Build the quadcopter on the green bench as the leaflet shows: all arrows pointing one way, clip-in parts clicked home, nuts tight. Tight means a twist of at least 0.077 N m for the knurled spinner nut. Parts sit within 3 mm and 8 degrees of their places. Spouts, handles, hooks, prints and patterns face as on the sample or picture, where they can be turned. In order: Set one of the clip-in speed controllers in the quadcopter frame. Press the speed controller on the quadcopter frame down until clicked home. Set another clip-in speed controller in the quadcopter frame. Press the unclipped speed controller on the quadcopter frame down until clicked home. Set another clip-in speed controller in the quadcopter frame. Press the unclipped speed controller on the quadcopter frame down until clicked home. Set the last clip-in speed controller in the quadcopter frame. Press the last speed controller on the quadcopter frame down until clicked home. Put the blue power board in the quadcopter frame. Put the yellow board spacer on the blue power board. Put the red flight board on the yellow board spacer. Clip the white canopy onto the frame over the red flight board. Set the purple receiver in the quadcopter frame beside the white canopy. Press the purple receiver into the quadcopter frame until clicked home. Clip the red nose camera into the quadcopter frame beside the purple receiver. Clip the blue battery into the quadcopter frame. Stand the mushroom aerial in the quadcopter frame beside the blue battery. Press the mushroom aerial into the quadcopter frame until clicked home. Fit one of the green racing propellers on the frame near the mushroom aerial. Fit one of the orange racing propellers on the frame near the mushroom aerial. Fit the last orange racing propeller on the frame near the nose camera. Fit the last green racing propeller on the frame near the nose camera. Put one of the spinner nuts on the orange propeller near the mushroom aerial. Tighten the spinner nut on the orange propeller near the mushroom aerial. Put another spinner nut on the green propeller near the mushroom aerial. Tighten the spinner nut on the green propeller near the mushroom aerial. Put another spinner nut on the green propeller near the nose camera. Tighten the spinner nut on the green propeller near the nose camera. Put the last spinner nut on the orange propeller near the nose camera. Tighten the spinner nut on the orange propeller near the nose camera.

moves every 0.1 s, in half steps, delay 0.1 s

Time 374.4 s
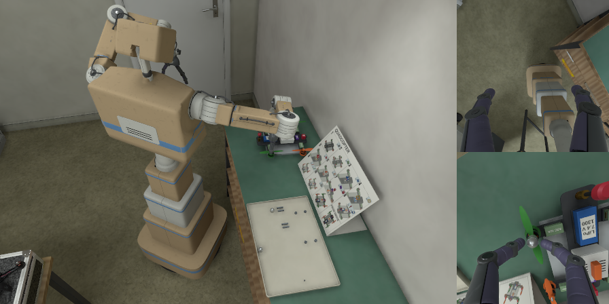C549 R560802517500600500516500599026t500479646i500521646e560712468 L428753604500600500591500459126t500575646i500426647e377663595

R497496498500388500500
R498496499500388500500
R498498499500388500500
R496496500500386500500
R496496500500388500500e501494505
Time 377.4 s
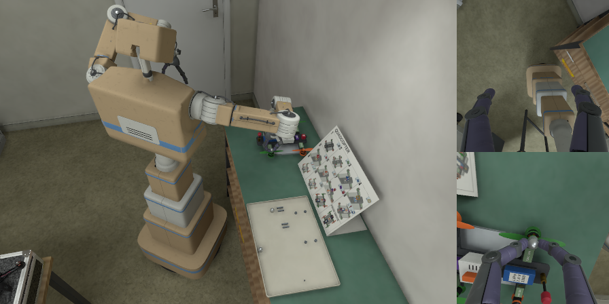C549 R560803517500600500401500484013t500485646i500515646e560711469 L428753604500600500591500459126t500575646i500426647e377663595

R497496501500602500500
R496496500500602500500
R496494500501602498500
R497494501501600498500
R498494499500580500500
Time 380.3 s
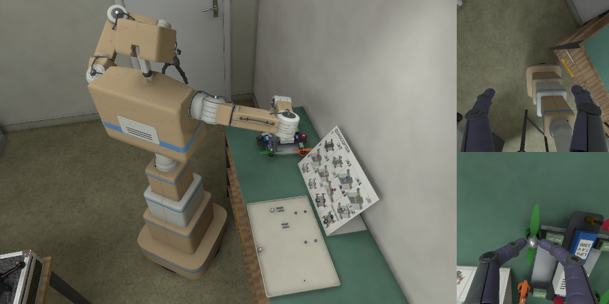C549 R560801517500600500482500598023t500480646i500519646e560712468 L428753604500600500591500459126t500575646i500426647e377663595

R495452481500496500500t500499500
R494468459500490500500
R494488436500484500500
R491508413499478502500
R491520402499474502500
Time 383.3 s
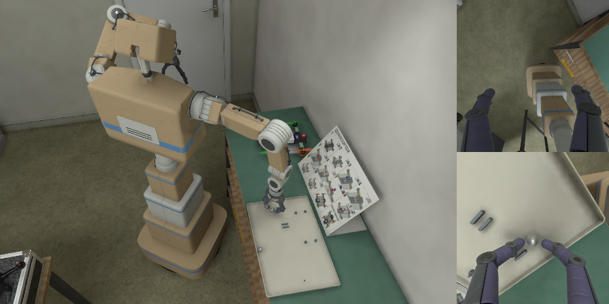C549 R555816435500600501419500558028t500478646i500522646e544690432 L428753604500600500591500459126t500575646i500426647e377663596

R497500501500502500500t500505500i500496500
Rt500505500i500496500
Rt500505500i500496500
Rt500501500i500500501
Rt500503498i500495498
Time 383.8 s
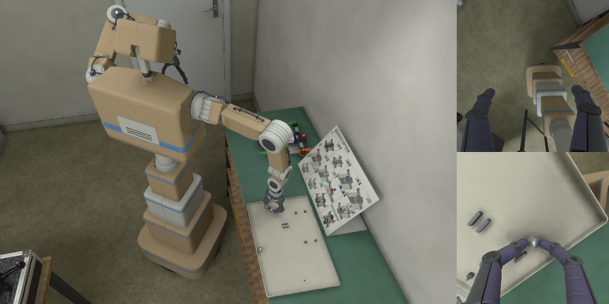C549 R555817436500600501419500559016t500485647i500518647e544691432 L428753604500600500591500459126t500575646i500426647e377663596

R497496498t500506497i500489496
R498488499t500509496i500486494
R497474501t500508497
R498458508t500508497
R500446512i500488496
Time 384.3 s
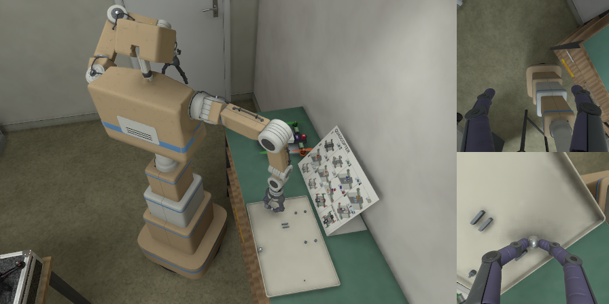C549 R555815436500600501419500559014t500485646i500516646e543689432 L428753604500600500591500459126t500575646i500426647e377663596

R501442514e475460487
R501442514e473464486
R500450512e481468493
R499460509500500500500e488474500
R499472506e494482503
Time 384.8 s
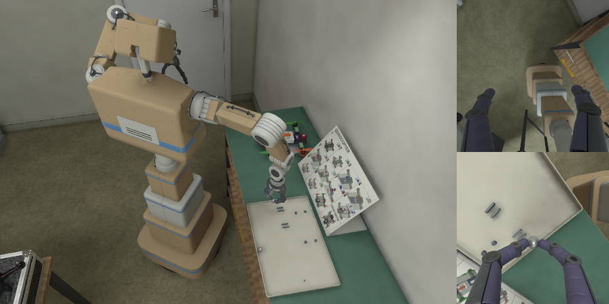C549 R555801439500600500419500559014t500485646i500516646e537679428 L428753604500600500591500459126t500575646i500426647e377663596

R498480503e495488501
Re497496498
R498494499
hold
hold
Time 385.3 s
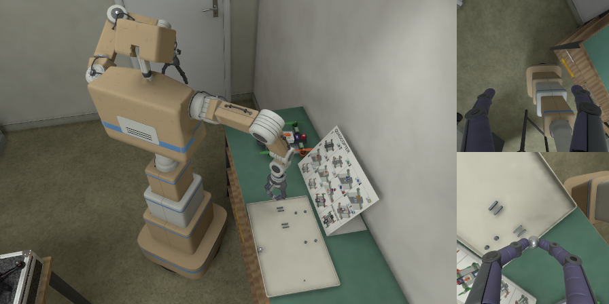C549 R556797440500600500419500559014t500485646i500516646e535676428 L428753604500600500591500459126t500575646i500426647e377663596

B500500501
B502499508
B506497522
B509496539
B513495553
B516494563
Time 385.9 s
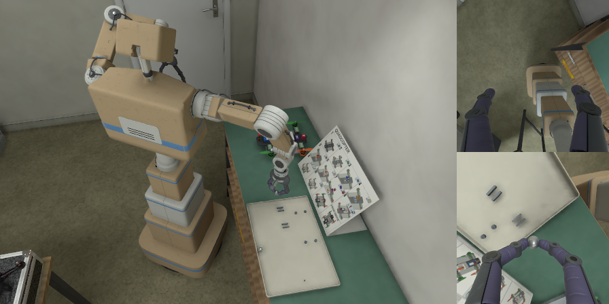C549 R561797450500600501416500554014t500485646i500516646e542676437 L424753605500600500594500465126t500575646i500426647e373663594

B518493570
B518492573
B517493570
B515493564
B513494554
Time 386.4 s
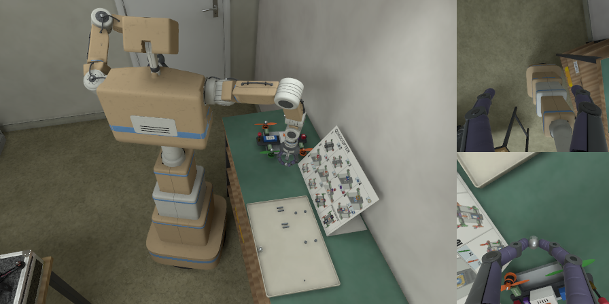C549 R576798493500600500405500531014t500485646i500516646e560676475 L405753610500600500599500489126t500575646i500426647e358663586

B510496540
B506498524
hold
hold
hold
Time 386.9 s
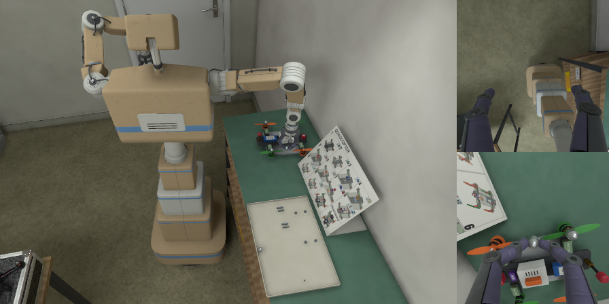C549 R579797516500600500402500519014t500485646i500516646e566676496 L395753610500600500600500502126t500575646i500426647e351663581

hold
hold
R500496507500496500500
R502496513500490500500
R505494519500480500500
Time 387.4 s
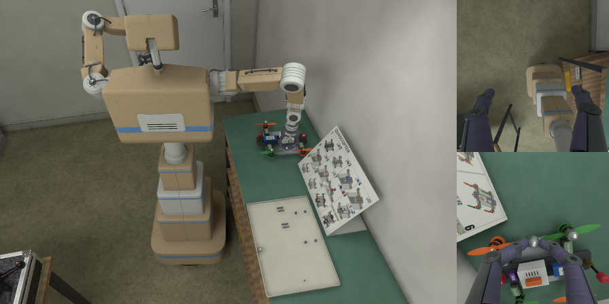C549 R579797516500600500402500518014t500485646i500516646e566676496 L395753610500600500600500501126t500575646i500426647e352663581

R508494526500468500500
R509494531498456499500
R511492537500446500500
R512492542500438500500
R515492549501434498500
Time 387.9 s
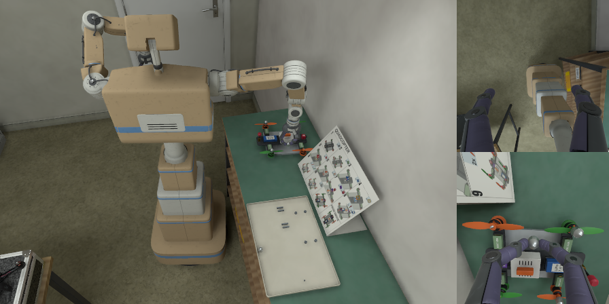C549 R582796523500600500401500486014t500485646i500516646e568676501 L395753610500600500600500501126t500575646i500426647e352663581

R517490554501432498500
R516490556500432500500
R516492556500432500500
R519494555501434498500
R518494557501432498500
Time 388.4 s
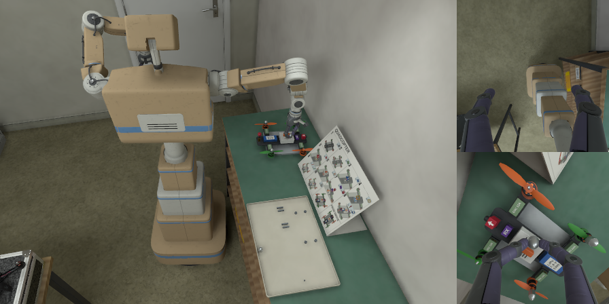C549 R587795538500600500427500432014t500485646i500516646e571679510 L395753610500600500600500501126t500575646i500426647e352663581

R518496557500432500500e512530530
R518498557500432500500
R519500555501432498500
R515500553501432498500
R516500551500432500500
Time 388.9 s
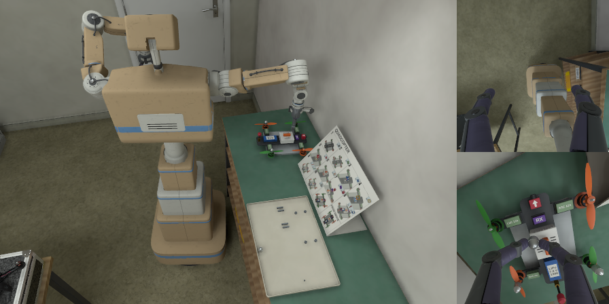C549 R592795553500600500481500402014t500485646i500516646e574685518 L395753610500600500600500501126t500575646i500426647e352663581

R514500548500434500500
R514500543501434498500
R512500539501432498500
R510500534500432500500
R508502530500438500500
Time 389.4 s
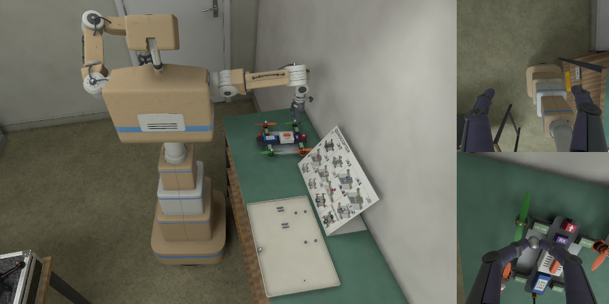C549 R596796566500600500540500408014t500485646i500516646e575695525 L395753610500600500600500501126t500575646i500426647e352663581

R506504525501448498500
R505506519501460498500
R502508513500470500500
R499508506500484500500
R499506502501492498500
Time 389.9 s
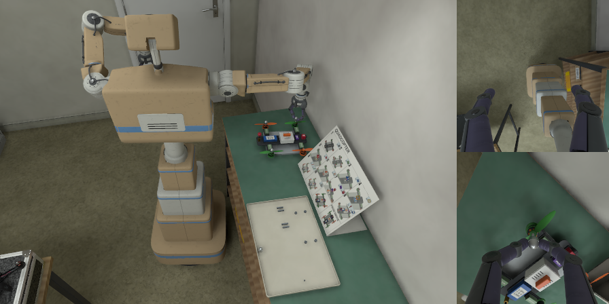C549 R599798573500600500575500433014t500485646i500516646e575706530 L395753610500600500600500501126t500575646i500426647e352663581

R498502499
hold
hold
R498496496500500500500
hold
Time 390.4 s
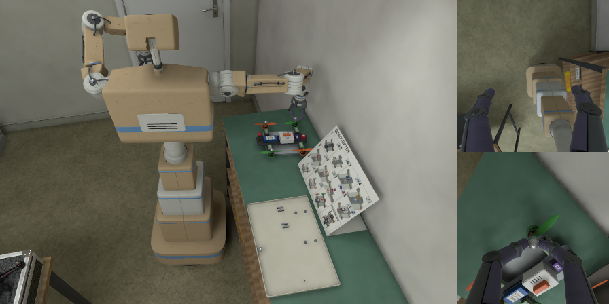C549 R599800574500600500577500436014t500485646i500516646e575708531 L395753610500600500600500501126t500575646i500426647e352663581

hold
hold
R498496496500492500500
R500496496500482500500
R499500495500478500500
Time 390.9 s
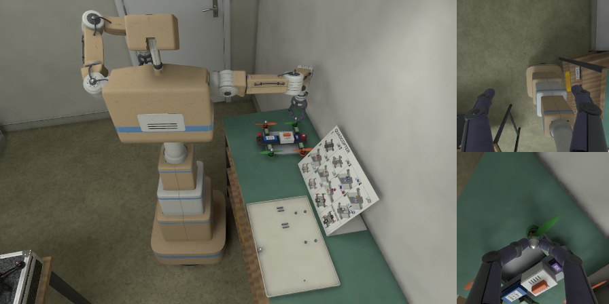C549 R599800574500600500579500439014t500485646i500516646e574708531 L395753610500600500600500501126t500575646i500426647e352663581

R498504496500478500500
R496506495500486500500
R498506496
R496506495
R496506495
